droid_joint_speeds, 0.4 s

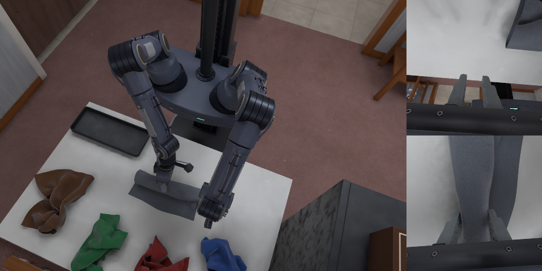R joints -28 58 1 97 -55 29 -23, 490 37 833, 28 5 -96, 95 15 28, 44. L joints -2 52 -10 76 -12 87 4, 447 241 901, -57 0 -82, 0 -100 0, 24. Torso joints 528. Base. Camera 798 261 1940, -45 -13 -88, -36 93 5

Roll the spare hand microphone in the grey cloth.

[0.27, 0.12, 0.34, -0.37, 0.44, 0.58, -0.44, 0.72, 0.00, 0.00, 0.00, 0.00, 0.00, 0.00, 0.00, 0.78, 0.000, 0.000, 0.000, 0.000]
